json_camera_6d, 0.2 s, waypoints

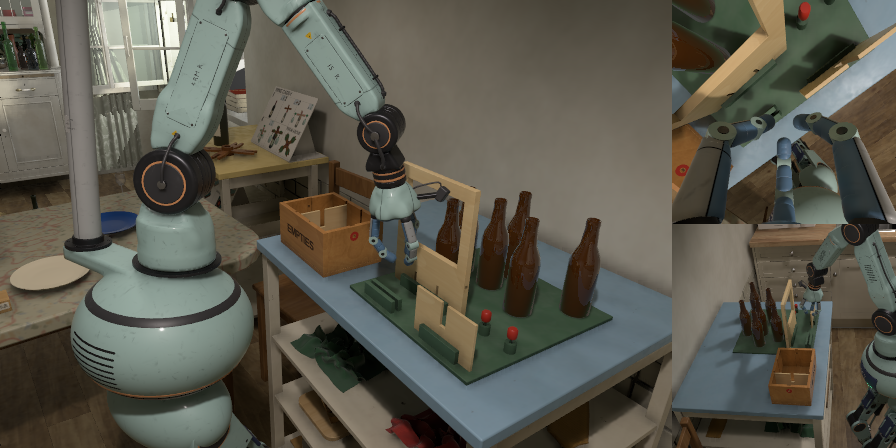R 129 59 996, 20 90 40, -61 43 -67, 25, tips 0 -21 146, 18 10 146, -18 10 146. Base. Camera 596, 1 -92 -39
{"arm": {"position": [0.129, 0.059, 0.996], "rotation": [0.767, 0.110, -0.632, -0.611, 0.428, -0.666], "gripper": 0.025, "thumb": [0.000, -0.021, 0.146], "index": [0.018, 0.010, 0.146], "middle": [-0.018, 0.010, 0.146]}, "base": [0.000, 0.000, 0.000]}

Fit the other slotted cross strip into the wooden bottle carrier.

{"arm": {"position": [0.163, 0.085, 0.949], "rotation": [0.669, 0.223, -0.709, -0.735, 0.345, -0.584], "gripper": 0.025, "thumb": [0.000, -0.021, 0.146], "index": [0.018, 0.010, 0.146], "middle": [-0.018, 0.010, 0.146]}, "base": [0.000, 0.000, 0.000]}
